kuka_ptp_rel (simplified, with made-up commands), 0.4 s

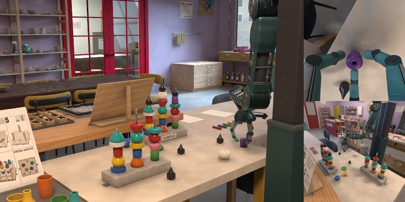R joints 25 5 86 -31 -65 -126, 396 -203 38, 0 1 -100, -31 95 1, 46, tips 0 -31 152, 27 16 152, -27 16 152. Torso joints 783. Base. Camera -886 930 549, 88 -44 -19, -45 -89 -1

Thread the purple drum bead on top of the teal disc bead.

PTP_REL {A1 0.00, A2 0.21, A3 -1.26, A4 -0.25, A5 0.88, A6 0.60}
GRIP(16.3)
SET_thumb({thumb_x 0.0, thumb_y 5.3, thumb_z -0.9})
SET_index({index_x -4.8, index_y -1.8, index_z -0.7})
SET_middle({middle_x 5.0, middle_y -2.9, middle_z -0.8})
